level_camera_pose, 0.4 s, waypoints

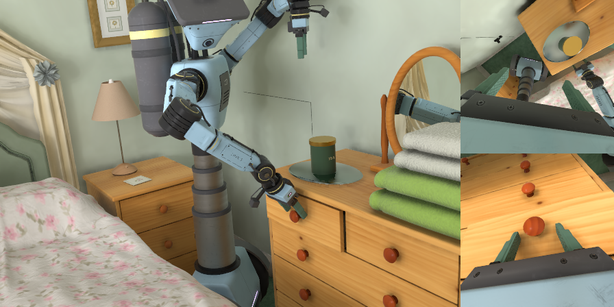R 151 650 1564, 48 82 31, -53 -1 85, 72. L 240 181 1869, 0 100 0, -22 0 -98, 110. Camera 720, -2 27 96, 100 9 0
R538662641548582531447499585072 L560545717500600500478500402110

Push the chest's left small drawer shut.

R542662644549581532446499584072
